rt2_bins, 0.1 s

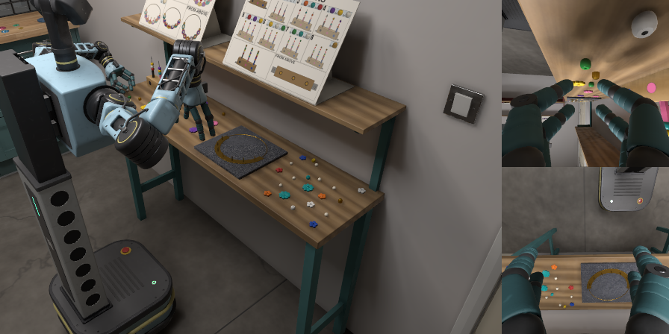R 251 -350 1072, 0 0 -100, 0 100 0, 112, tips 19 -66 131, 19 66 131, -19 66 131, -19 -66 131. L 436 445 855, 13 -78 -61, 99 17 -1, 28, tips 19 22 131, 19 -22 131, -19 -22 131, -19 22 131. Base. Camera -361 -1271 1706, 55 60 -58, 74 -67 1

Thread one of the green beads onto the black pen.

0 128 128 128 128 128 128 0 128 128 128 128 128 128 128 128 128 128 128 128 128 127 124 127 128 128 191 128 128 128 128 128 128 128 128 128 128 128 128 128 128 128
